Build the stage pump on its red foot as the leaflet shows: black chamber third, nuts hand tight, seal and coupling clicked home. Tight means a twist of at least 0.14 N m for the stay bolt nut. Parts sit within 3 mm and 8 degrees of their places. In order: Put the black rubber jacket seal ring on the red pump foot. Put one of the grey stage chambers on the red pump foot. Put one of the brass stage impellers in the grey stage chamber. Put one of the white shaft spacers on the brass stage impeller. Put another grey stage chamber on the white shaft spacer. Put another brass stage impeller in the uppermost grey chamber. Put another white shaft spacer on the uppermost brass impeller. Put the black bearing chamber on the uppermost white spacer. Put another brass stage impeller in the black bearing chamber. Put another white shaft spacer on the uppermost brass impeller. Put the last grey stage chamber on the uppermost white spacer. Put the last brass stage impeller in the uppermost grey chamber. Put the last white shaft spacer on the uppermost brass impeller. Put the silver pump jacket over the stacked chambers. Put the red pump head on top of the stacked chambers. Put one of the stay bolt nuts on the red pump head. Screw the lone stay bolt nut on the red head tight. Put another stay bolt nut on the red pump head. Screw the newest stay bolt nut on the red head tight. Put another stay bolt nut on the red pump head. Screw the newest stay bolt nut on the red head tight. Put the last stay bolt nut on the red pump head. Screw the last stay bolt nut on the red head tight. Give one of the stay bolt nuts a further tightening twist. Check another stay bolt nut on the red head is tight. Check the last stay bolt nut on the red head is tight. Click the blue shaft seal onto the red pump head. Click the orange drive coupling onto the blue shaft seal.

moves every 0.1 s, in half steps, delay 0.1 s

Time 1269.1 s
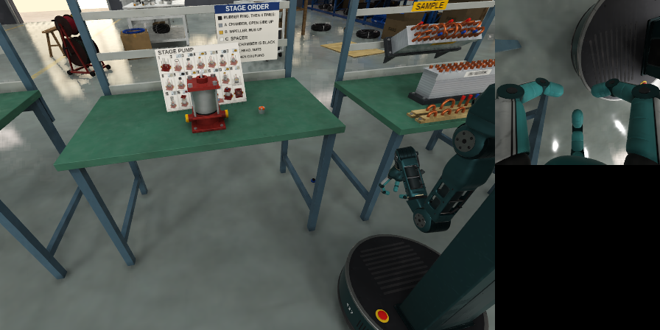C537 R669709460500598479444482419047t500468637i527516636m473516637e665681400

R500538500e500542500
R500542500e500542500
R500544500e500542498
R500542500e500542500
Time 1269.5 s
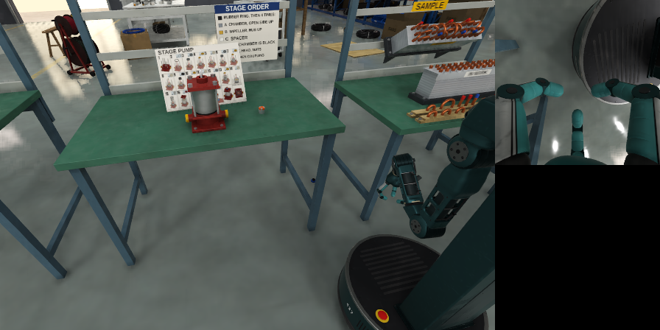C537 R669718460500598479444482419047t500468637i527516636m473516637e665690400

R500540500e500542500
R500540500e500542500
R500542500e500542498
R500542500e500542500
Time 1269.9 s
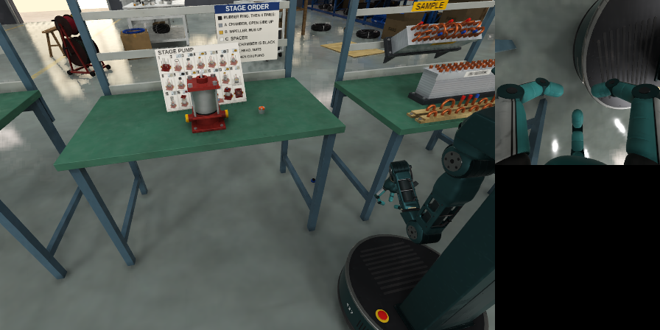C537 R669727460500598479444482419047t500468637i527516636m473516637e665698400

R500542500e500542500
R500540500e500542500
R500540500e500542500
R500542500e500542500
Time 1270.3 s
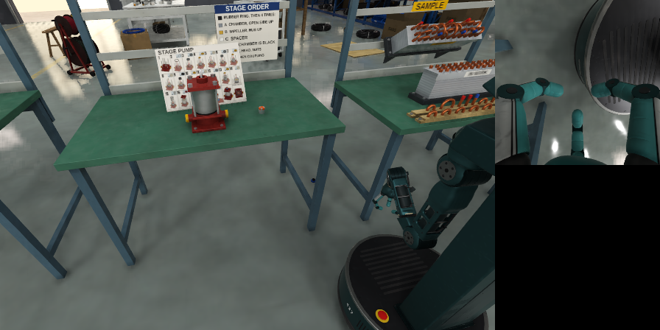C537 R669736460500598479444482419047t500468637i527516636m473516637e665707400

R500538500e500542502
R500532500e499542506
R500522500e499534506
R500514500e500520502
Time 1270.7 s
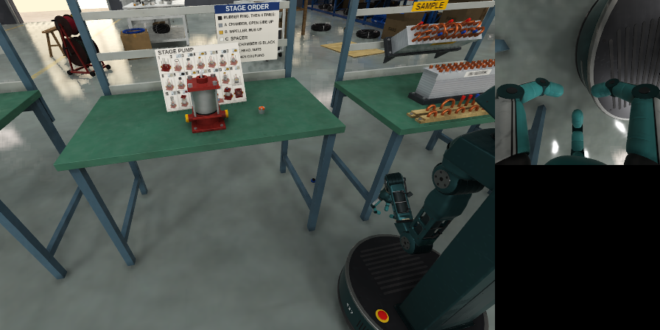C537 R669744460500598479444482419047t500468637i527516636m473516637e665716401

hold
hold
R500502500
hold
hold
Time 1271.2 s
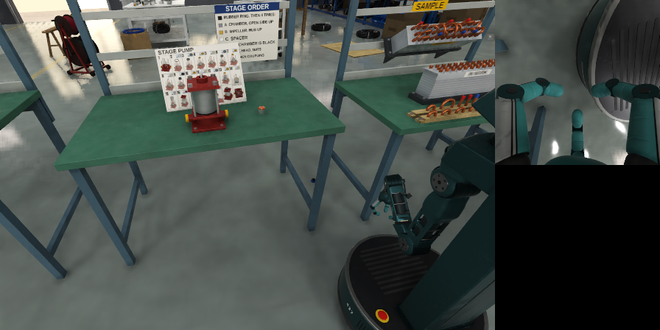C537 R669745460500598479444482419047t500468637i527516636m473516637e665719401

R491508515502496500500
R481518533504494501500
R464532562506488501500
R451544588510484500500
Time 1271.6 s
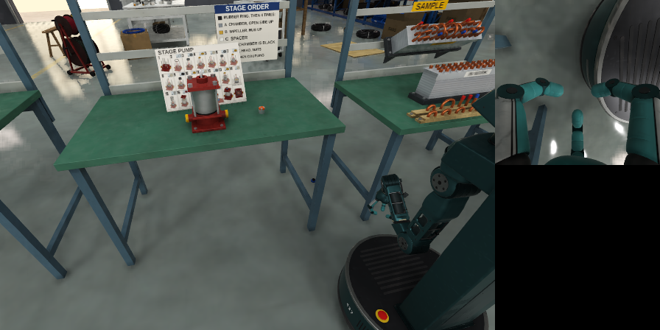C537 R667748465500598480447483417047t500468637i527516636m473516637e664719403

R441552605512482500500
R438556612512480500500
R437556616514478503500
R439556617514476503500
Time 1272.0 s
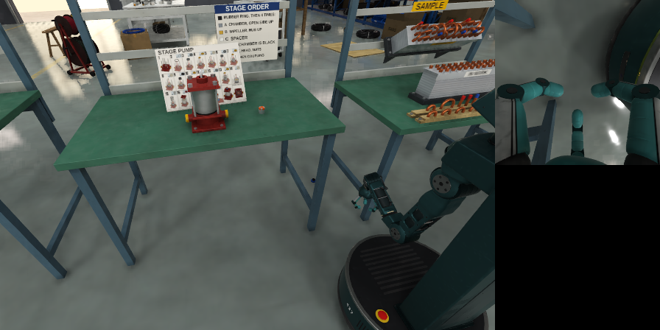C537 R655759488503599487459490409047t500468637i527516636m473516637e661717415

R443556617513472505500
R447556618513468507500
R454552615511468506500
R459546606511470506500
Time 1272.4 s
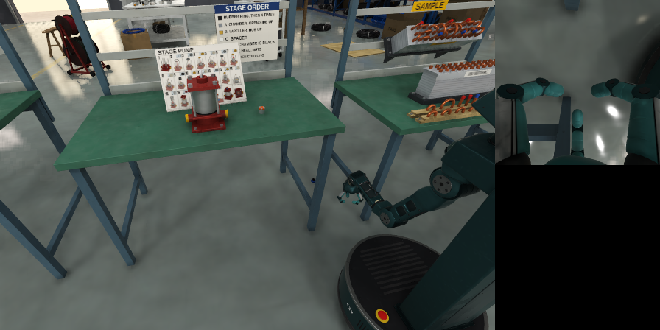C537 R644771512502600495479495402047t500468637i527516636m473516637e656712432

R471534580509476504500
R482522552507484503500
R491510525
hold
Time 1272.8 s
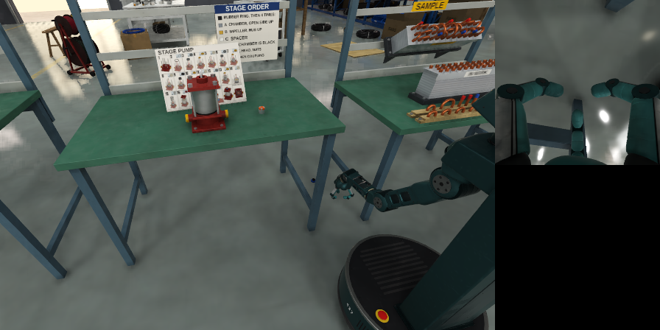C537 R638777527500600499494499400047t500468637i527516636m473516637e653704447

hold
R502500500
hold
hold
Rt500498502i502501502m498501502
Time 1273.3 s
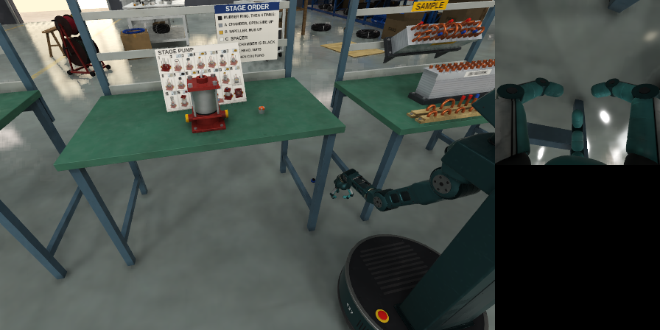C537 R638778528500600500494500400047t500468637i527516636m473516637e653704448

Rt500488510i512507510m489507510
Rt500469516i528516516m472516516
Rt500460513i536521513m464521513
Rt500464505i531518506m469518505
Rt500478499i519511500m481511499
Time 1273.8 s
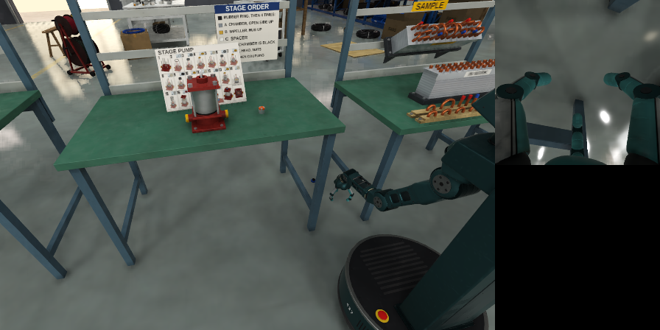C537 R638778528500600500494500400108t500437653i554531653m446531653e653704448

hold
hold
hold
hold
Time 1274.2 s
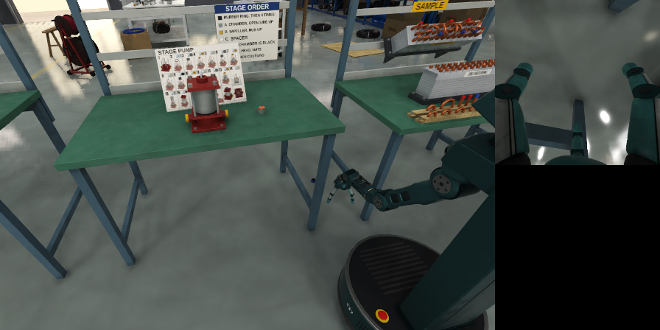C537 R638778528500600500494500400148t500416652i573542653m427542652e653704448

B503500500
B511500500
B523500500
B535500500
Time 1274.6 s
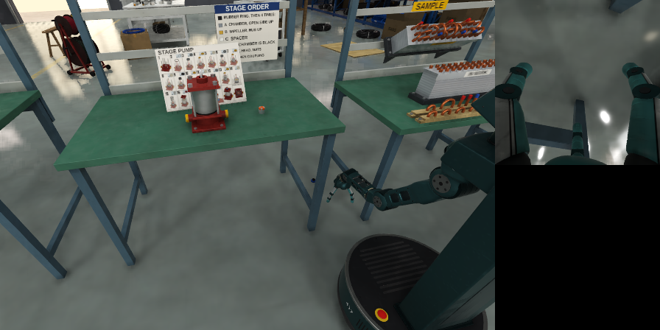C537 R638777529500600500494500400148t500415652i573542653m427542652e653704450

B546500500
B555500500
B561500500
B565500499
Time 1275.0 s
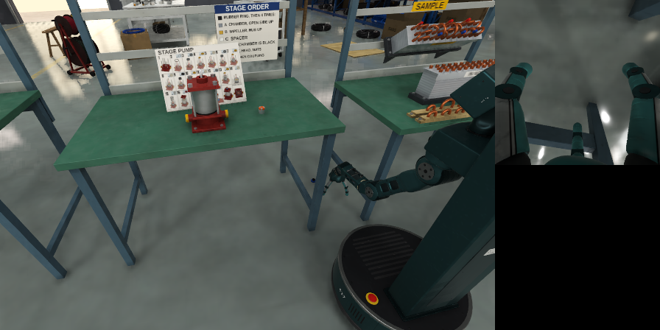C537 R634777547500600500494500400148t500415652i573542653m427542652e649704467

B567500499
B566500500
B563500500
R500500500 B556500500
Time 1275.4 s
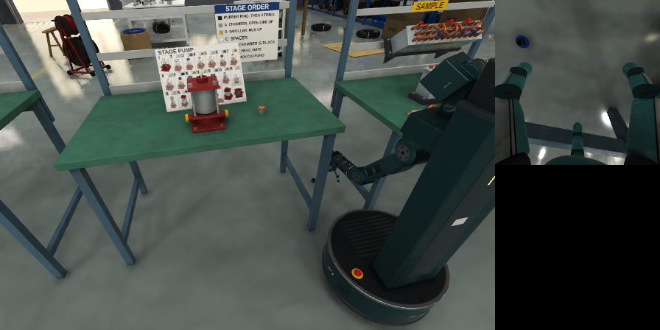C537 R629778575500600500494500400148t500415652i573542653m427542652e644704495

B548500500
B539500500
B528500500
B515500500
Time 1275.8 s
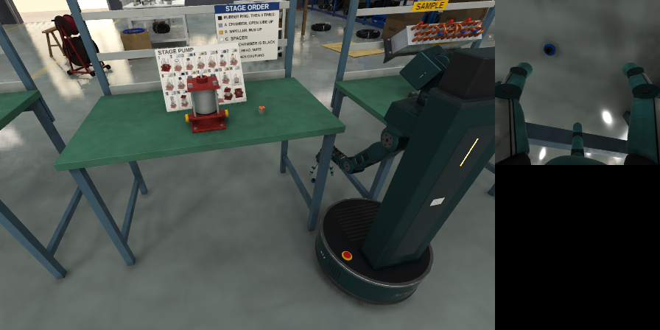C537 R625778595500600500494500400148t500415652i573542653m427542652e640704516

hold
hold
hold
hold
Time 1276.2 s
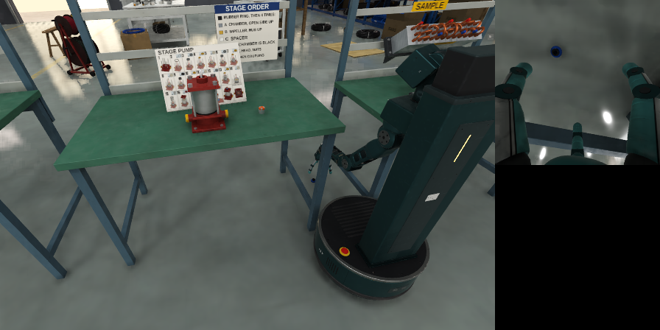C537 R624777599500600500494500400148t500415652i573542653m427542652e639704519

hold
R500506500e500508500
R500520500e500520500
R500534500e500534500
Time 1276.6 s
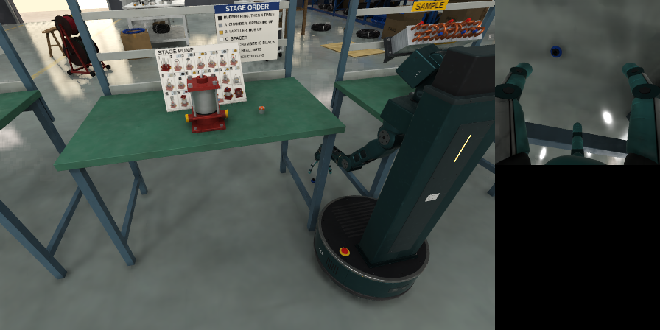C537 R624778599500600500494500400148t500415652i573542653m427542652e639704519

R500544500e500540502
R500554500e499540504
R500552500e499540504
R500544500e500542502
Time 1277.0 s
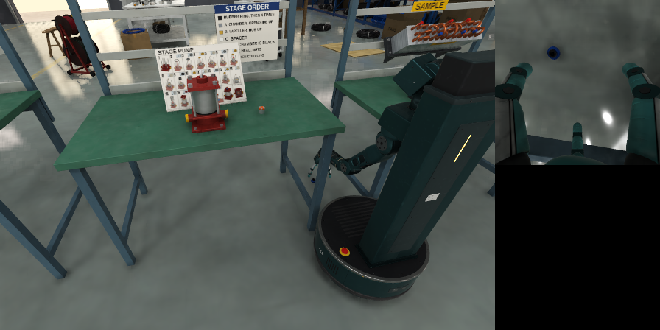C537 R624787599500600500494500400148t500415652i573542653m427542652e639712520

R500538502e500542500
R500540500e500542500
R500540500e500542500
R500542500e500542500
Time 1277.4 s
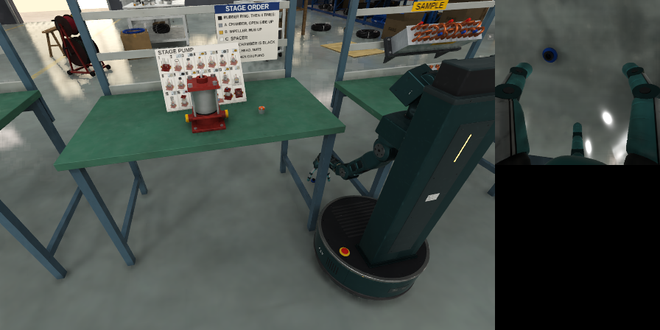C537 R624797599500600500494500400148t500415652i573542653m427542652e639720520

R500540500e500544500
R500540500e500544500
R500542500e500544500
R500538500e500544498
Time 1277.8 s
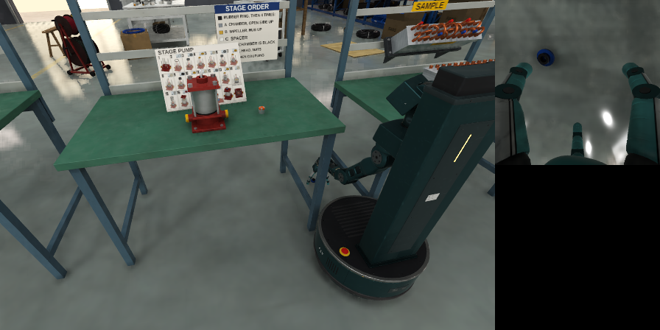C537 R624805599500600500494500400148t500415652i573542653m427542652e639729520

R500526500e501542496
R500512500e501524496
hold
hold
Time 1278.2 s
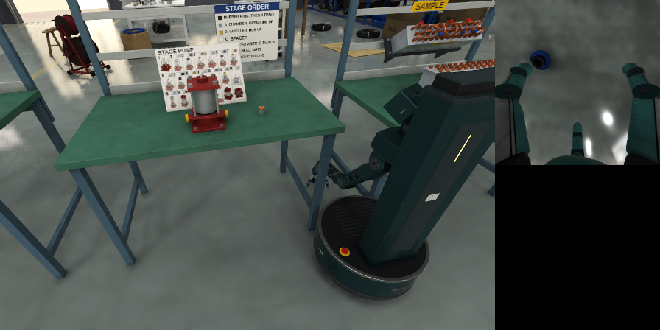C537 R624811599500600500494500400148t500415652i573542653m427542652e639737519

hold
hold
R500514500
R500528502
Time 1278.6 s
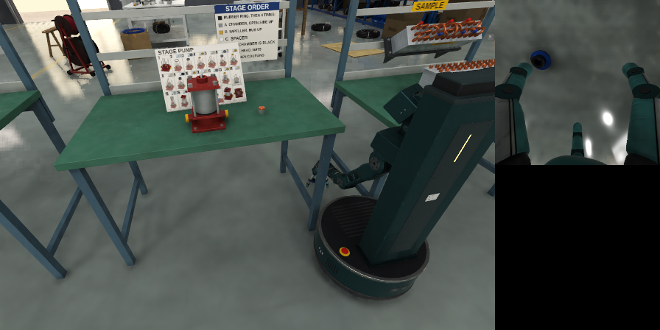C537 R624811599500600500494500400148t500415652i573542653m427542652e639737519

R500534502
R500530502
R500526500
R500520500
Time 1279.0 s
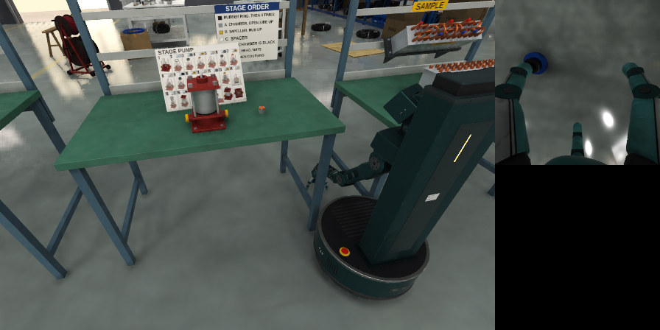C537 R624818599500600500494500400148t500415652i573542653m427542652e638735522

R500512500
R500510500
R500508498
hold
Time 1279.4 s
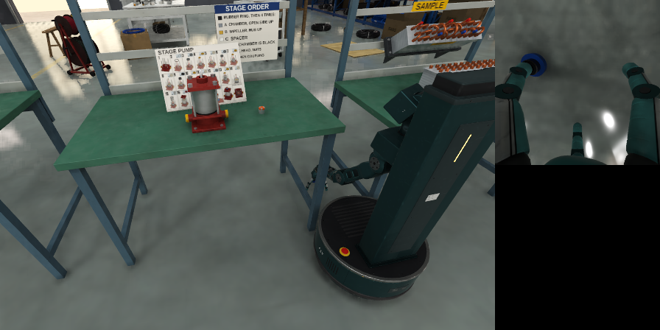C537 R624820600500600501494501400148t500415652i573542653m427542652e638733524

Rt500502501
hold
Rt500500499
Rt500502500
hold
Rt500502501
hold
Rt500501500
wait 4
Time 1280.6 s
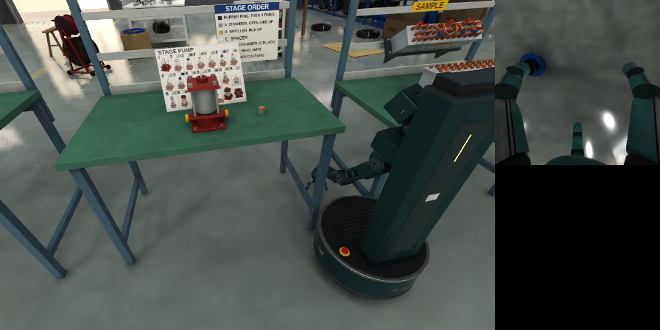C537 R624820600500600501494501400148t500413650i573542653m427542652e638734524

R500502498
R500500498t500501500
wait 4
Rt500510502
Rt500513504
hold
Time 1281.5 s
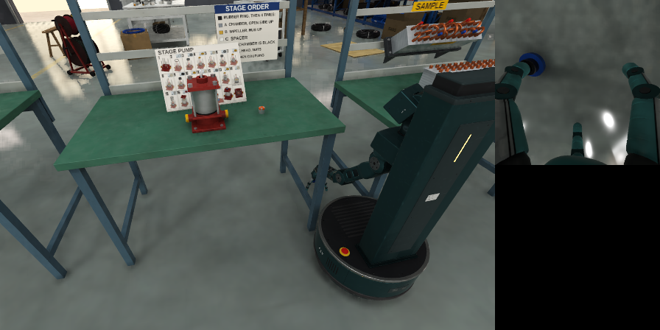C537 R624820600500600501494501400148t500414650i573542653m427542652e638733524

hold
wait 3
R501504496
hold
hold
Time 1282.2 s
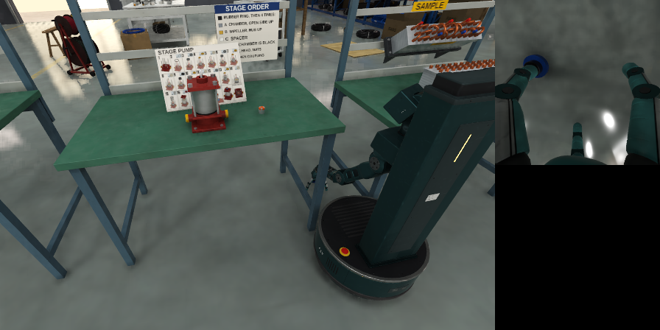C537 R624820600500600501494501400147t500423653i573542653m427542652e638733524

R502502490494500499500
R503500484492500499500
R504498480490500498500
R504498480490500498500
R504498480490500498500
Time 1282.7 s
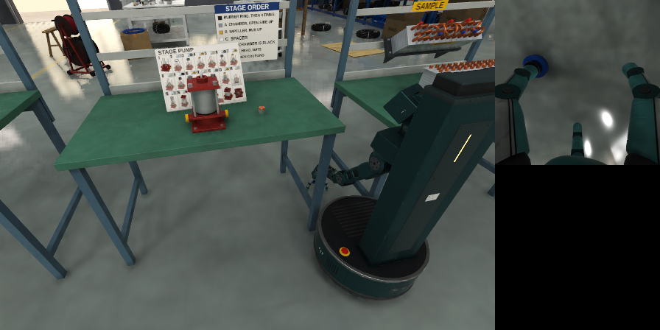C537 R625819598500600498494498400147t500423653i573542653m427542652e638734523

R504496478488500498500
R504496478488500498500
R504498478490500498500
R504498480490500498500
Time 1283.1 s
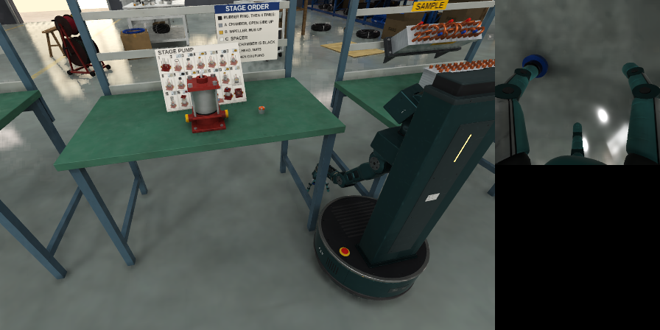C537 R625818594502600491494491401146t500424653i573542653m427542652e638736521

R504496480488500498500
R504496480488500498500
R504496478488500498500
R506496479488500498500
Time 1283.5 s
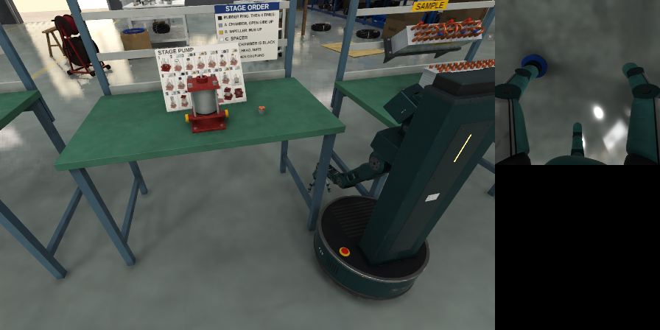C537 R626817589503599485494485401146t500424653i573542653m427542652e639737520

R506498481490500498500
R504498480490500498500
R504496480488500498500
R503496482488500498500
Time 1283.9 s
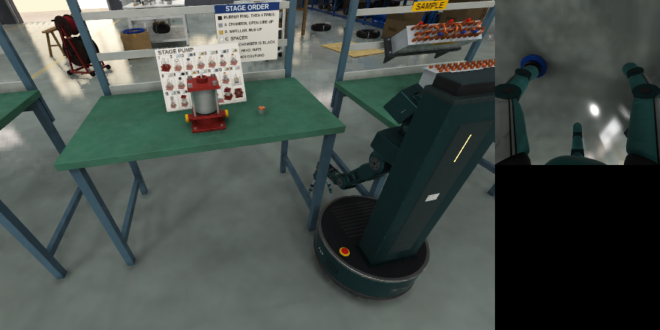C537 R627816585504598479494479402146t500424654i573542653m427542652e639737519

R503498484490500498500
R502500490
R501502494
hold
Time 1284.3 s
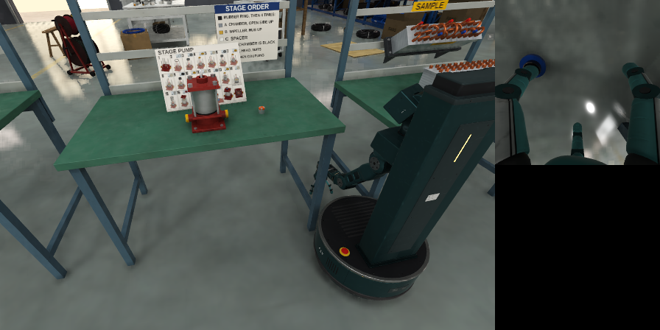C537 R628815582505596474494474404146t500424654i573542653m427542652e639737519

hold
R500494498t500496499i498499500m503498500
R500486498i496498500m505497500
R500482502m505497500
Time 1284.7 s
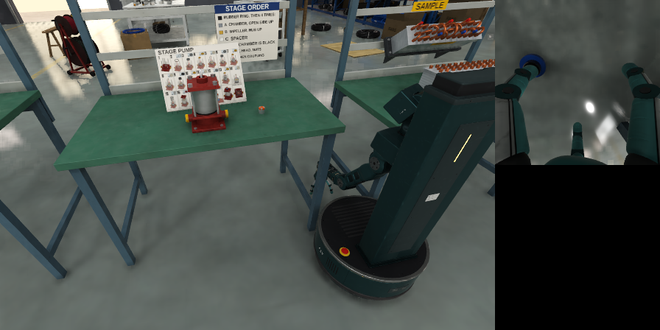C537 R628814582505596473494474404145t500422653i571541653m429541652e639738518

R500482502i497498500m503498500
R500488500i499500500
Rt500508502i490494503m510494503
Rt500502500i499500500m501500500
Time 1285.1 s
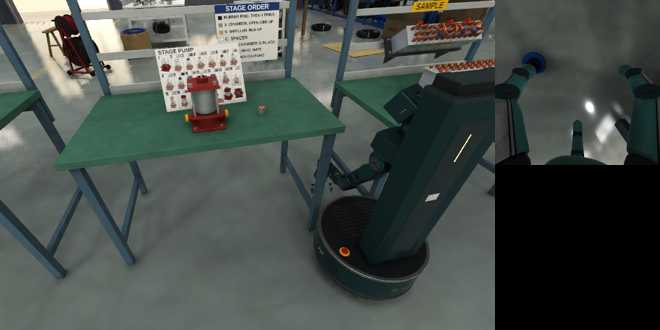C537 R628811582505596473494474404139t500421653i568539653m434538653e639738518

Rt500504501i495497501m506497501
R500500502t500499499i503502498m498501499
R500500508504498501500t500505499i498499498m503498499
R501502515506498501500t500510499i493496499m507496499
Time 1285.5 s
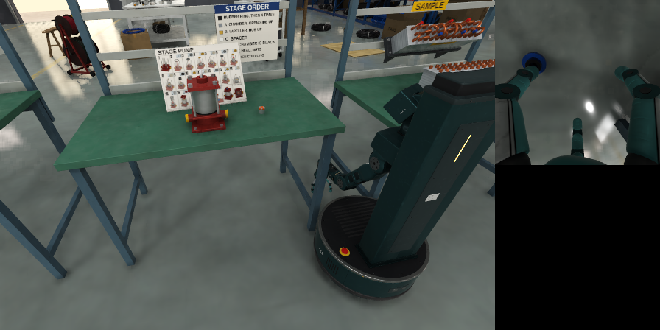C537 R628811582505596473494474404130t500425653i564537654m438536653e639738518

R503504519507498503500t500511499i491495499m508495499
R502504521509498504500t500509500i490494500m509495500
R502504523510498502500t500506500i490494500m510494500
R500504522510498502500t500505500i489494500m510494500
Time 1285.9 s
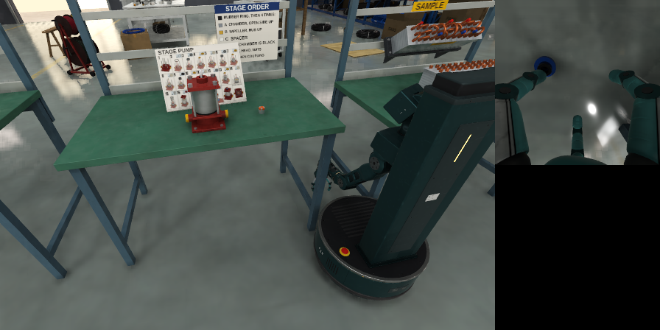C537 R628812586504598479496479402106t500438652i553531652m448530653e640738518

R502504523512498502500t500506500i490494500m510494500
R502504521512498502500t500507500i490494500m510494500
R502506521510498502500t500508500i490494500m510494500
R502504523509496504500t500508500i490494500m510494500
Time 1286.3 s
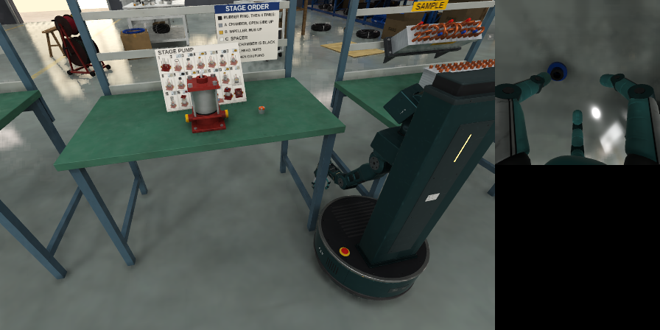C537 R629813591503599487498487401081t500446652i541524653m461523653e640737519

R502504523509496504500t500510500i490494500m511494500
R502504523512498502500t500512500i489494500m509495500
R502504523512498502500t500512500i495497500m505497500
R502504523510498502500t500512500i495497500m503498500
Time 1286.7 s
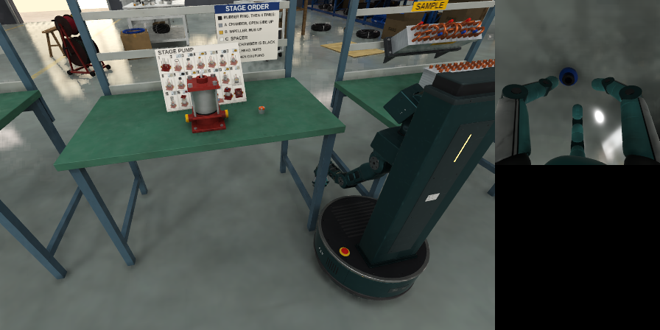C537 R629814596501600494500494400054t500459653i528516653m472516653e641737520

R500504520508498501500t500505499i493496498m507496498
R501504516508498501500t500515495i478487490m521488490
Rt500504500i501500500m499500500
Rt500507499i495497499m504498499
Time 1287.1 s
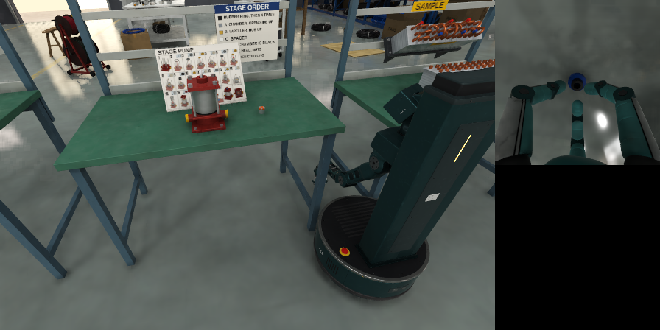C537 R629815600500600500502500400023t500474650i514508648m486508648e641736522

Rt500496503i511506505m489506505
hold
Rt500495501i508505502m492504502
R500504500t500493500i508505500m492505500
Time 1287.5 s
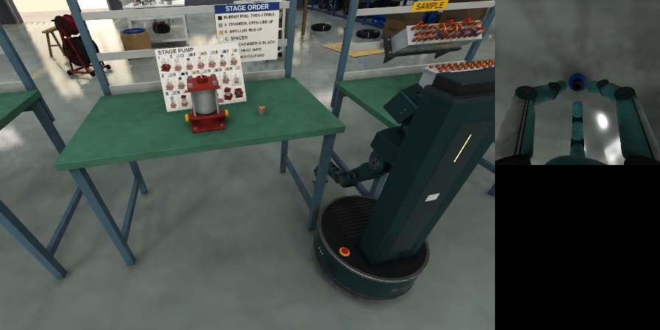C537 R629815600500600500502500400039t500471653i524514652m476514652e641736521

R500508500
R498512500
R498514498
R498512500
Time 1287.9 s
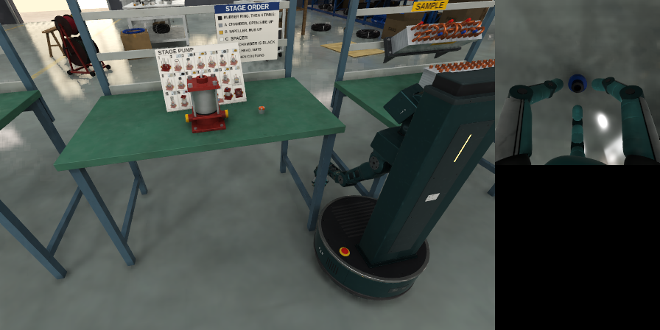C537 R629817600500600500502500400053t500465652i530517652m470518652e641735522

R500508500
R500504500
hold
hold
R500504500t500505500i496498500m504498500
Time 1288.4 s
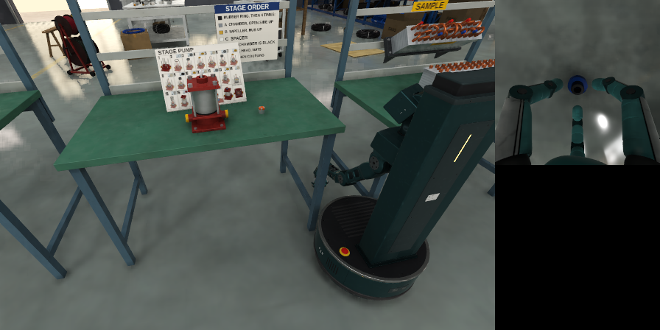C537 R629818600500600500502500400054t500465652i530518652m469518652e641735523

R500508500
R500512500t500505500i496498500m504498500
R500516500t500503499i497498499m503498499
R502514498t500510497i488493496m512493496
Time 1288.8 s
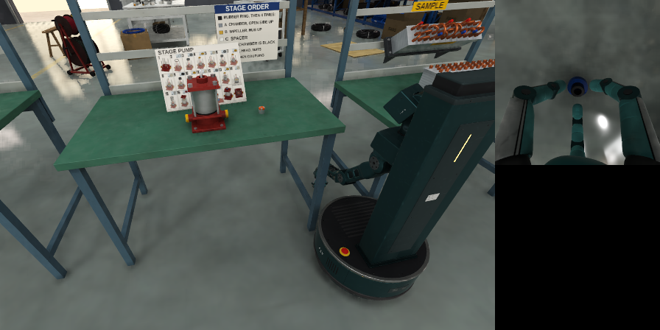C537 R629820600500600500502500400044t500470652i527515652m473515652e641734524

R502510500t500501500i499499500m502499500
Rt500505499i493496498m507496498
R500502500t500495501i505503502m495503502
Rt500496501
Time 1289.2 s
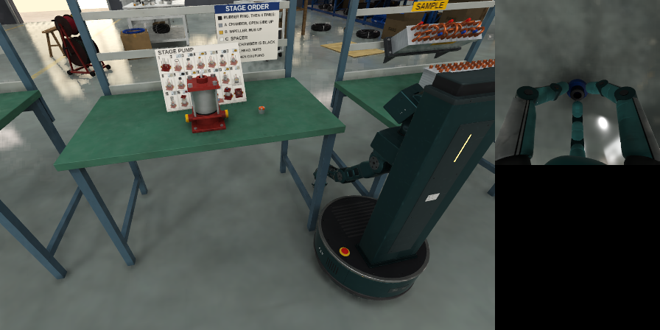C537 R629822600500600500502500400030t500476651i520512650m480512650e640732526

hold
Rt500501501i499499501m501499501
Rt500504500i497498500m503498500
Rt500505500i496498500m504498500
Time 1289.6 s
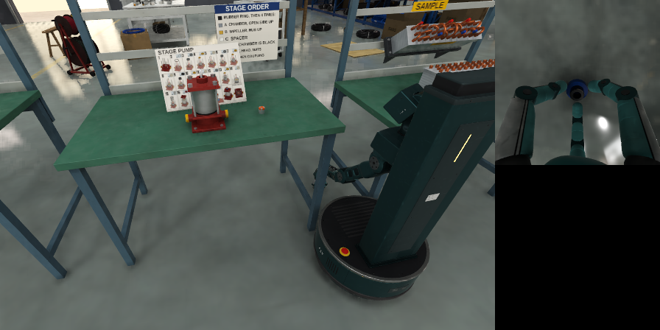C537 R629822600500600500502500400038t500472652i524514652m476514652e640732526

Rt500505500i496498500m504498500
Rt500504500i496498500m504498500
Rt500504500i496498500m504498500
Rt500505500i496498500m504498500
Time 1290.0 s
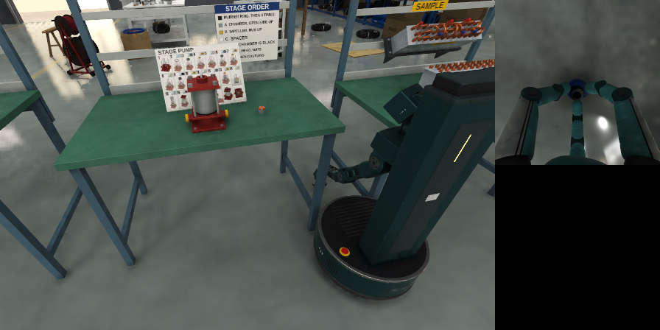C537 R629822600500600500502500400027t500478652i519511652m481511652e640732526

Ri496498500m504498500
Rt500505500i496498500m504498500
Rt500503499i496498498m504498498
Rt500508496i490494494m510494494
Rt500512494i484491491m516491491
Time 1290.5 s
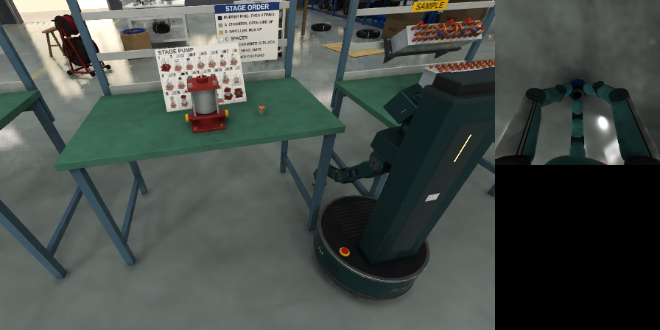C537 R629822600500600500502500400023t500482653i517510653m483510653e640732526

Rt500513493i483490490m517490490
Rt500512494
hold
hold
R500494500
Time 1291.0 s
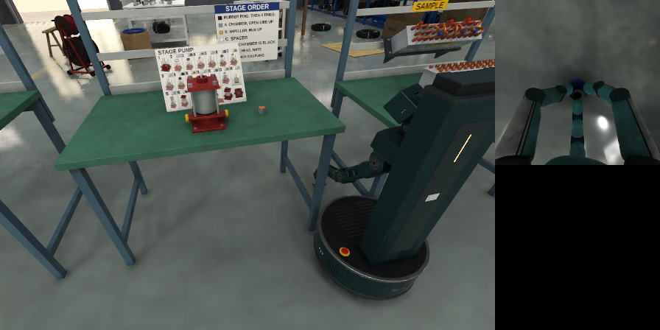C537 R629822600500600500502500400022t500483652i518510653m483510653e640732526

R500486500
R500476500
R500468498
R501462494
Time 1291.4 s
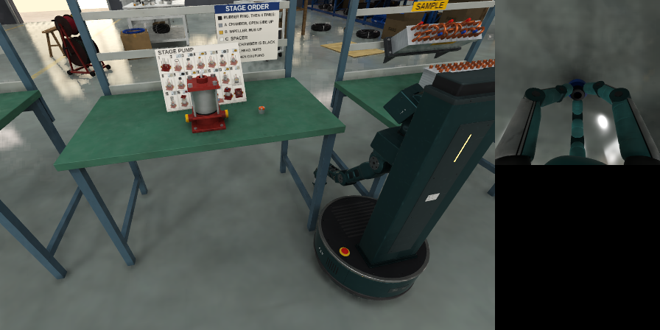C537 R629819600500600500502500400022t500483652i518510653m483510653e641734523

R501458492
R502460490
R502466490
R501480494
